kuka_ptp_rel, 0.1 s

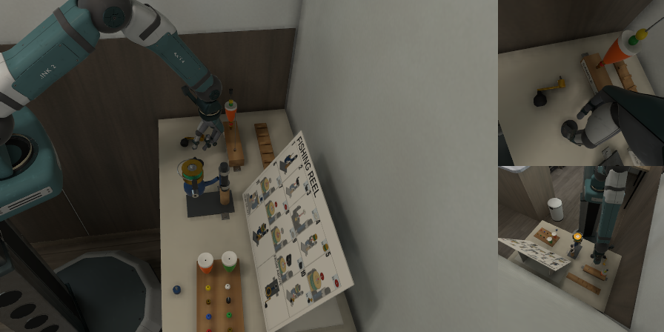R joints 3 55 95 30 -1, 540 -8 64, -59 1 -80, 80 -2 -59, 15, tips 15 26 125, 15 67 125, 7 44 72. Torso joints 737. Base. Camera 162 -751 973, 39 50 -77, 81 -58 4

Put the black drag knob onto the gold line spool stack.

PTP_REL {A1 0.17, A2 -2.22, A3 6.04, A4 -9.61, A5 -1.97}
